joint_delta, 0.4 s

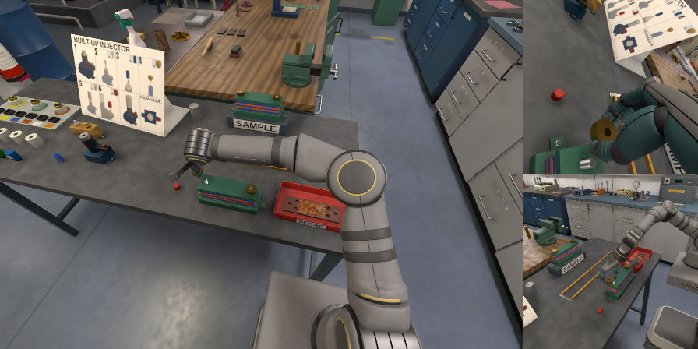R joints -11 56 73 84 -83 53 53, 382 467 117, 0 0 -100, 70 72 0, 25, tips 13 20 104, 18 58 105, 3 58 105. Torso joints 531. Base. Head 13 52. Camera 13 177 646, 60 14 -79, 23 -97 0

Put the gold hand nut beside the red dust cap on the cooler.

R591494551584518469438485t501513497i499493498m500495499 B500500500 E501500
